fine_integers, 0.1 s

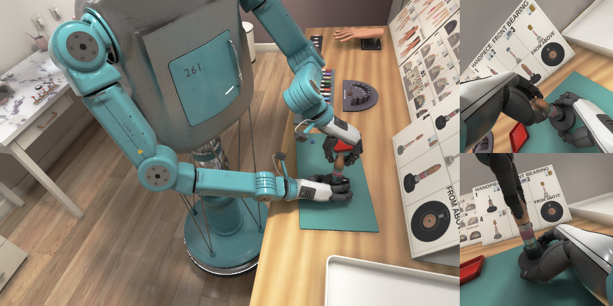R 439 127 21, 1 86 -51, 99 4 10, 68, tips 17 13 125, 22 91 127, 5 100 125. L 448 130 127, 0 0 -100, -83 -57 0, 24, tips 16 -27 124, 25 -66 126, 6 -65 126. Base. Camera 663 -383 719, -56 42 -71, 70 70 -14
43903,12658,2118,-15296,-16916,-9720,6760,1695,1300,12501,2192,9083,12728,544,10037,12524,44797,13001,12727,-27763,14635,-20,2362,1550,-2659,12424,2456,-6571,12566,551,-6471,12571,0,0,0

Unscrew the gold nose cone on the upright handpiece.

43953,12671,2042,-15359,-16833,-9580,5246,2129,4381,11875,1617,8077,12782,852,7989,12511,44879,13020,12740,-24691,19386,-40,3166,1553,-2395,12424,2407,-7071,12565,552,-7120,12532,4,0,0
